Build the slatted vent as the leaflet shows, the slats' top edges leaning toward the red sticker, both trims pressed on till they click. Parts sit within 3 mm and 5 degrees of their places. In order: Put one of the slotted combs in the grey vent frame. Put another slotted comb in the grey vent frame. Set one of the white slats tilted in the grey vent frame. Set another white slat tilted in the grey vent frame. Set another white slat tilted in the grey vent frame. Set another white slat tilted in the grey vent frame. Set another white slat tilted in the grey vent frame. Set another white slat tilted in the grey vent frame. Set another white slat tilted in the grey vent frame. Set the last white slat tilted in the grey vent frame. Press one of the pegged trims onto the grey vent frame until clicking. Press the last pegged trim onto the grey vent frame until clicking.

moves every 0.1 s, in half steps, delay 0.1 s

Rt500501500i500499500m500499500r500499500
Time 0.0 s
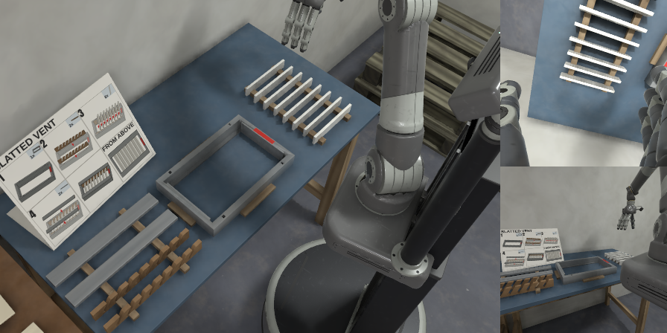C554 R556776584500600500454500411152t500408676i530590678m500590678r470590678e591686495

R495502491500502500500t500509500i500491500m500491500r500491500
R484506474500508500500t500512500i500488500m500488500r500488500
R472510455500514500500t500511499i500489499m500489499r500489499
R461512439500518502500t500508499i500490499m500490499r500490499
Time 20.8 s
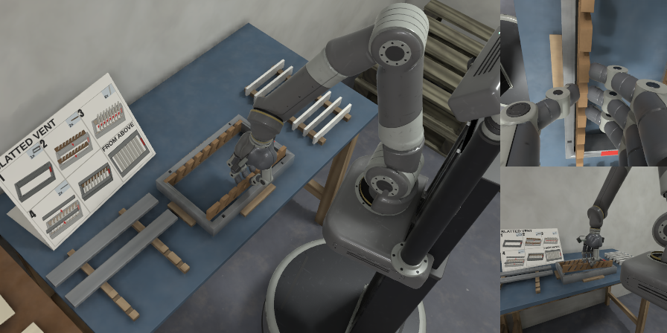C554 R515826475489599503427490568006t500484675i530513678m500513678r470513678e577676458

R507506495
R508502501
R509500507
R511500509
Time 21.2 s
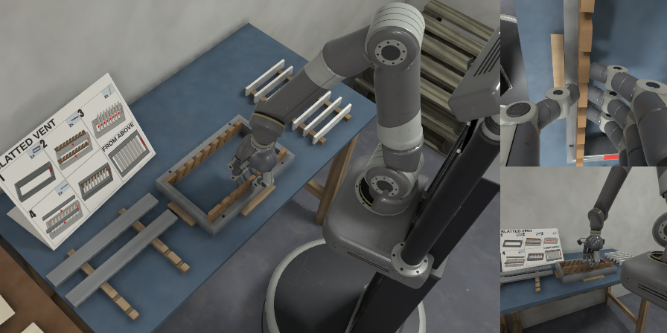C554 R516827475489599503427490568006t500484675i530513678m500513678r470513678e577676458

R511500509
R507502505502500498500
R502504502503500496500
R500506500503500496500
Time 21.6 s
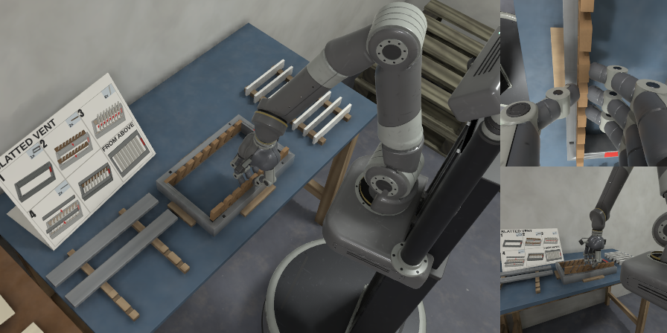C554 R517827477490599504427490568006t500484675i530513678m500513678r470513678e576676458

R500508500503500496500
R500506500504500497500
R498506500
R498510500
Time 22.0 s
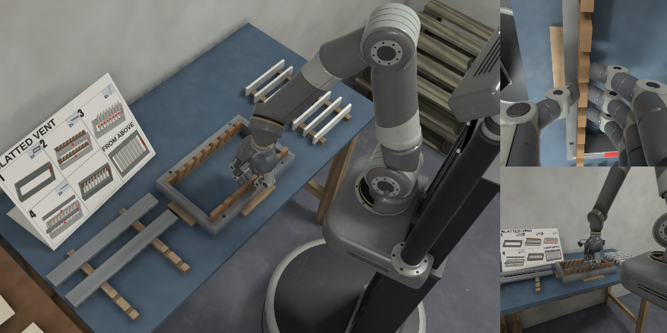C554 R517829476492599506427490567006t500484675i530512678m500513678r470513678e574677458

R498512500
R500508500
hold
hold
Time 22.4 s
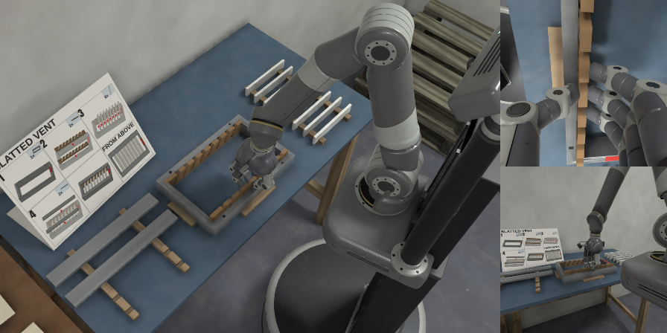C554 R517831476492599506427490567006t500484675i530512678m500513678r470513678e572678459

hold
R500500500t500522490i500489496m500488496r500488495
Rt500508497i500496498m500496498r500496498
Rt500499500i500501500m500501500r500501500
Rt500498500i500502500m500502500r500502500
Rt500497500i500503500m500503500r500503500
Rt500496500i500503500m500503500r500503500
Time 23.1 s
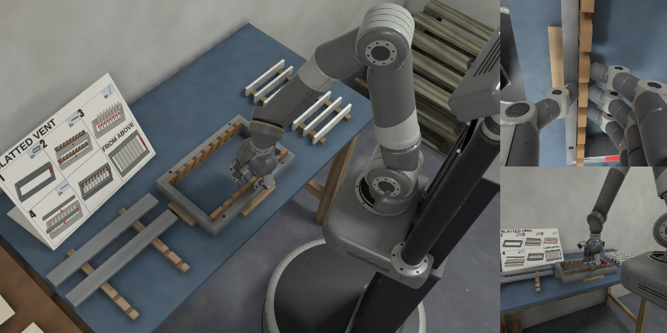C554 R517831476492599506427490567010t500482676i530515678m500515678r470516678e572678459

hold
Rt500496500
hold
hold
Rt500498500
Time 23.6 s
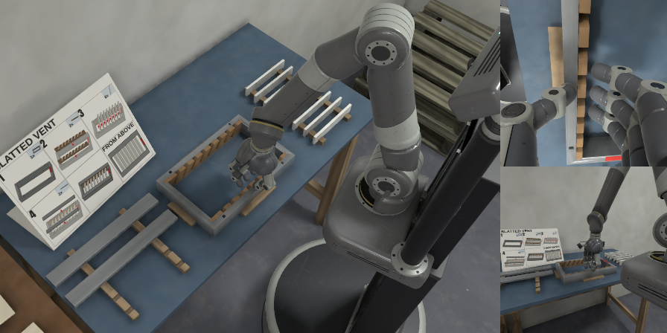C554 R517831476492599506427490567017t500478675i530518678m500518678r470518678e572678459

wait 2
R500482500t500501500i500499499m500499499
R501464504
R502448516t500502501i500501500m500501500
R501444536
